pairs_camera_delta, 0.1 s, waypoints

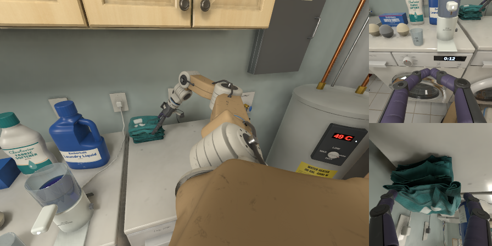R -147 3 791, -60 63 50, -6 59 -81, 126, tips 0 -73 146, 0 73 147. L -314 394 197, -32 -10 94, 93 -19 30, 0, tips 0 7 145, 0 -7 146. Base. Head -75 32. Camera 500, 0 -85 -52

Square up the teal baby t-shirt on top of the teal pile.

R: position x=+0 y=+2 z=+1 rotation rx=+1.4 ry=+0.2 rz=+0.7 grip=-1 thumb thumb_x=+0 thumb_y=+0 thumb_z=+0 index index_x=+0 index_y=+0 index_z=+0 | L: position x=+0 y=+0 z=+0 rotation rx=-0.1 ry=-0.3 rz=+0.0 thumb thumb_x=+0 thumb_y=-3 thumb_z=-1 index index_x=+0 index_y=+4 index_z=-2 | base forward=+0 left=+0 turn_left=+0.0 | head pan=+0.2 tilt=+0.0
